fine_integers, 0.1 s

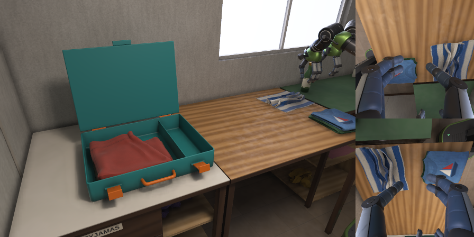R 619 -1 241, 0 0 -100, -99 15 1, 47, tips 0 -33 145, 12 32 147, -12 32 147. L 618 200 243, 0 0 -100, 93 -38 0, 46, tips 0 32 145, 12 -31 147, -12 -31 147. Base. Camera 44 1398 620, 73 -51 -46, -57 -82 -1
61909,-96,24131,20503,-23782,-86,4725,0,-3251,14530,1152,3190,14706,-1151,3178,14656,61784,19973,24302,-26069,-17480,-45,4605,0,3196,14528,1152,-3126,14675,-1152,-3111,14656,0,0,0

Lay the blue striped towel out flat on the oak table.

61953,-74,24092,20492,-23769,-66,4747,0,-3293,14523,1152,3178,14713,-1152,3222,14642,61827,19995,24259,-26079,-17486,-23,4658,0,3284,14529,1152,-3146,14673,-1151,-3130,14653,-365,-2832,58
